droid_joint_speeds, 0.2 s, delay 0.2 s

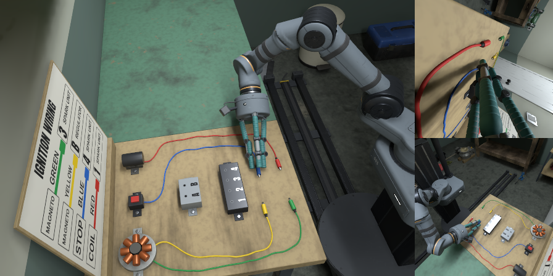R joints 61 -34 42 99 26 96 38, 509 -55 24, 7 87 -49, -84 32 44, 23. Torso joints 578. Base. Camera 693 509 870, -5 -63 -78, -99 14 -5

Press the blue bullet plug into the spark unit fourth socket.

[-0.01, 0.01, 0.02, -0.02, 0.00, 0.00, 0.00, 0.86, 0.000, 0.000, 0.000, 0.00]
